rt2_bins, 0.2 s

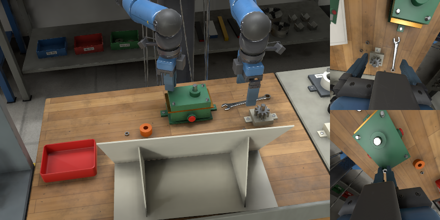R 475 -41 94, 0 0 -100, 95 -33 0, 12. L 525 187 101, 0 0 -100, -99 -11 0, 94. Base. Camera 1353 -45 839, -72 -1 -70, 2 100 -4

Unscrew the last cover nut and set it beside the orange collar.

0 128 128 128 128 128 211 255 128 128 128 128 128 128 0 128 128 128
